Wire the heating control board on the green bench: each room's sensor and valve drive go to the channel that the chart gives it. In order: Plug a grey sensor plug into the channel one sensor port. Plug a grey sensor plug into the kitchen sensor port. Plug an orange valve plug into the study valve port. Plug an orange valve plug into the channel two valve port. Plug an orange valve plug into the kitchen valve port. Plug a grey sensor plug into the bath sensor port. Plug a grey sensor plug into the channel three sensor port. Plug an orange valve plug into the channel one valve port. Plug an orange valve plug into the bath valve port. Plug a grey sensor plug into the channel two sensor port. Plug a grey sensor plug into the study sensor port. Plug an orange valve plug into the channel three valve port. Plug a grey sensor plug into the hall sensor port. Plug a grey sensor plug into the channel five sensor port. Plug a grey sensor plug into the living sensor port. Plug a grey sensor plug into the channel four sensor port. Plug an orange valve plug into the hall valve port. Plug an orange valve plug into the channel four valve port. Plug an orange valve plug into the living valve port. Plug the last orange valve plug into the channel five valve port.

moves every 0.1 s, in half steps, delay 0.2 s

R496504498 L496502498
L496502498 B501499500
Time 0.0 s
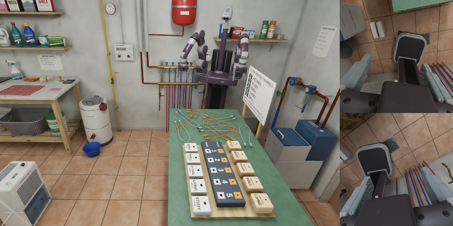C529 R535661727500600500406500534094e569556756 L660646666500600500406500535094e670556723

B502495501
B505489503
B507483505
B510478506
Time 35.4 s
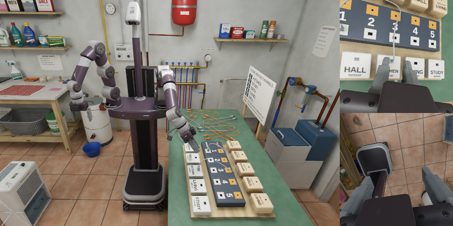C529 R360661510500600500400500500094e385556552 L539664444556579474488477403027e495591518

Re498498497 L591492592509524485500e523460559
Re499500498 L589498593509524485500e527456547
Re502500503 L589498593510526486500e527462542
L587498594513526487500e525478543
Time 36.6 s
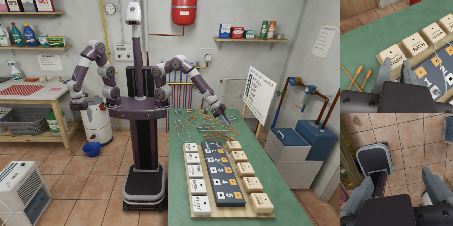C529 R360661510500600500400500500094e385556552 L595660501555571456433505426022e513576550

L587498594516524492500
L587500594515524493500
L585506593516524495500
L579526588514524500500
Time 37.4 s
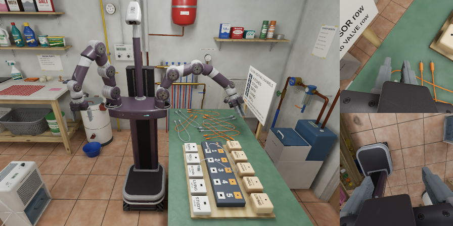C529 R360661510500600500400500500094e385556552 L628666536540578453412519456022e544587564

L503612508506522525500
Re502500499 L499594503503514517500e546586502
Re498500501 L498574501502504511500e533556500
L499540498e517528497
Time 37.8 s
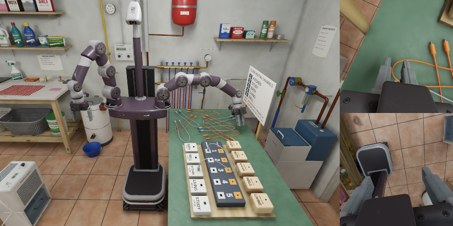C529 R360661510500600500400500500094e385556552 L632692542514587454403503477022e560610567

Le506510498
hold
hold
L499498498500500500500
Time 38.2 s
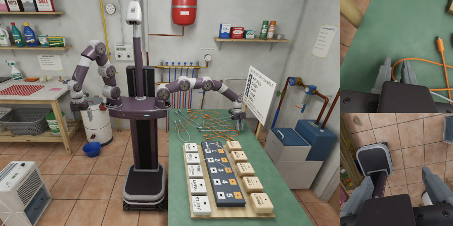C529 R360661510500600500400500500094e385556552 L632700542511588454403500477022e564617567

hold
L500502500
L500506500
L502508499
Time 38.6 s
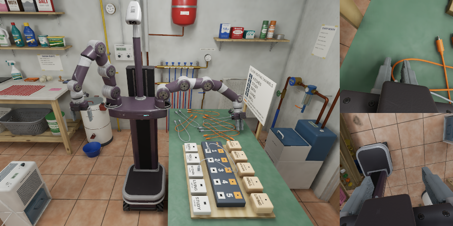C529 R360661510500600500400500500094e385556552 L632700542511588454403500477022e564617567

L503508498
Re500502500 L502508499e507506500
L500510500e504504500
L500508500e504508500
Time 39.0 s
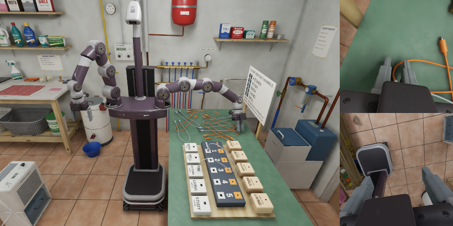C529 R360661510500600500400500500094e385556552 L633702542511588454403500477022e565620567

L500508500e503512498
L497510499e502510499
L497510499e501508497
L498508501e501508502
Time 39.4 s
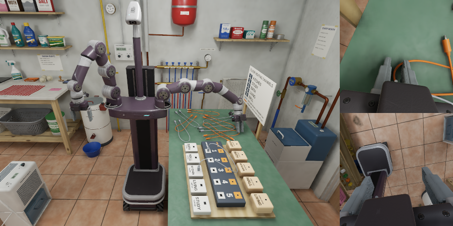C529 R360661510500600500400500500094e385556552 L633705542511588454403500477022e566621567

L500508500e501510502
L498498501
hold
L500498500
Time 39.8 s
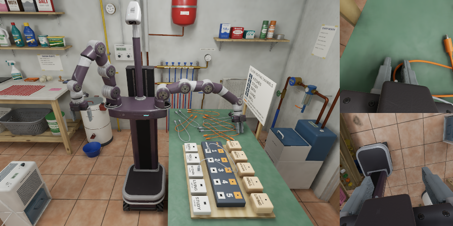C529 R360661510500600500400500500094e385556552 L633706542511588454403500477022e566623567

hold
hold
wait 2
L499496498502500499478
hold
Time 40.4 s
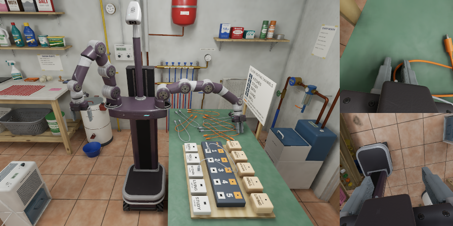C529 R360661510500600500400500500094e385556552 L633706542511588454403500477022e566622567

hold
hold
L497492502
L493466500
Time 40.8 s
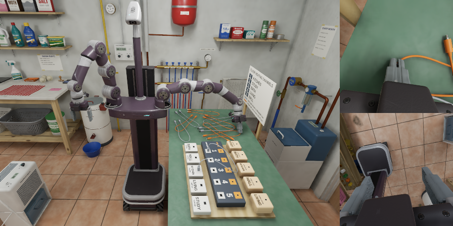C529 R360661510500600500400500500094e385556552 L633706541511588455403500477002e566622567

L486436497
L480408494501500497500
L477390493498500494500
L477380493496502486500
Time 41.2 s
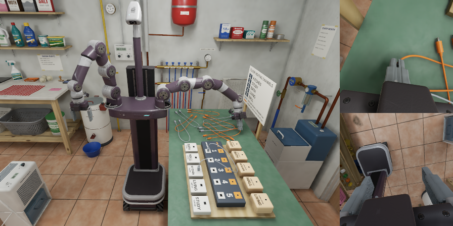C529 R360661510500600500400500500094e385556552 L632697541512588455403501477002e565615567

L480378494497502481500
L482378495496500479500
L484376493495500477500
L484378493496502474500
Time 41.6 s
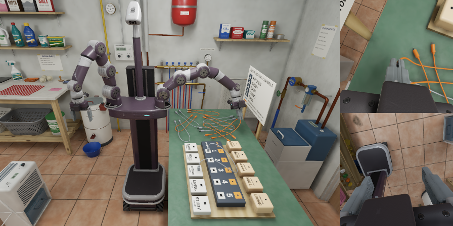C529 R360661510500600500400500500094e385556552 L628672540523585453404513477002e555594567

L486376492496502474500
L486376492496502474500
L487376494496500474500
L485376495494500475500
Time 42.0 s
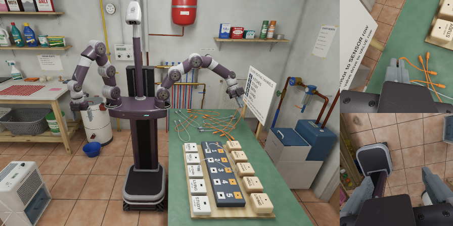C529 R360661510500600500400500500094e385556552 L625647538537578450407529476002e541577566

L484376493494502475500
L484376493496502474500
L486376492496500474500
L486374492494500475500
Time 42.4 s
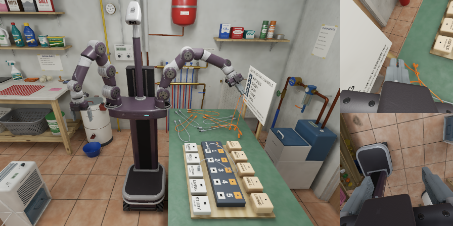C529 R360661510500600500400500500094e385556552 L622621537551568447414545475002e527566566

L484374493493502474500
L485376495493502474500
L485380495494500475500
L485390495495500477500
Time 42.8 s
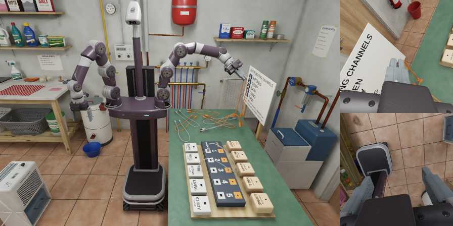C529 R360661510500600500400500500094e385556552 L619595536563555444424560473002e516560566

L487406494494500480500
L493444497497500488500
hold
hold
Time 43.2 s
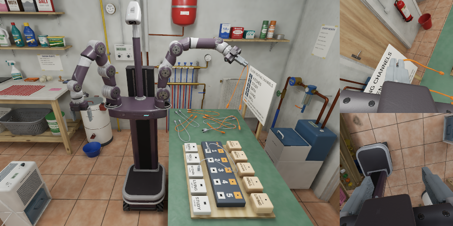C529 R360661510500600500400500500094e385556552 L617574535570543443434569471002e508557566

L500500500
hold
hold
L496498500
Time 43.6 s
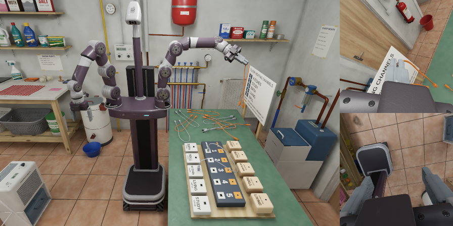C529 R360661510500600500400500500094e385556552 L617573535570542443434570471002e508557566

hold
L497498499
hold
hold
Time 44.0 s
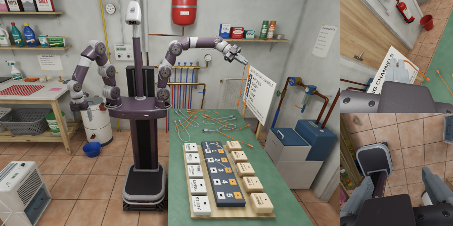C529 R360661510500600500400500500094e385556552 L617573535570542443435570471002e508557566

hold
hold
hold
hold
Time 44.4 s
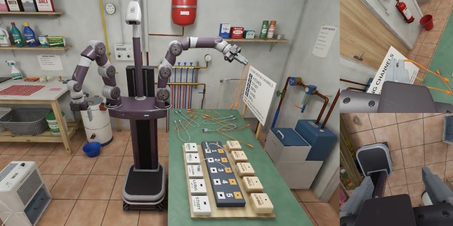C529 R360661510500600500400500500094e385556552 L617573535570542443434570471002e508557566

hold
hold
hold
hold
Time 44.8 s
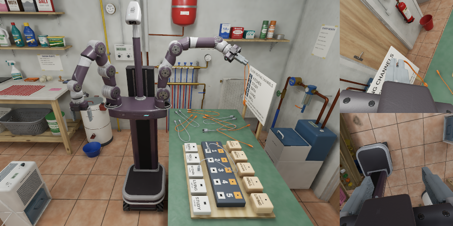C529 R360661510500600500400500500094e385556552 L617573535570542443434570471002e508557566

hold
hold
hold
hold
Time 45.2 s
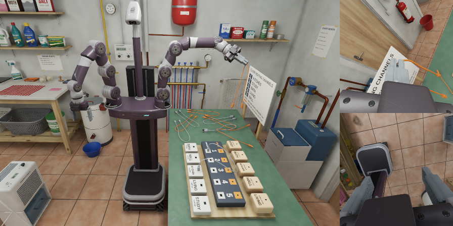C529 R360661510500600500400500500094e385556552 L617573535570542443434570471002e508557566

hold
hold
hold
hold
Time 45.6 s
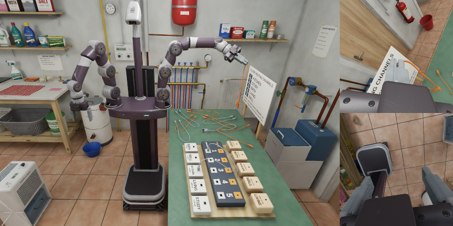C529 R360661510500600500400500500094e385556552 L617573535570542443434570471002e508557566

hold
hold
hold
hold
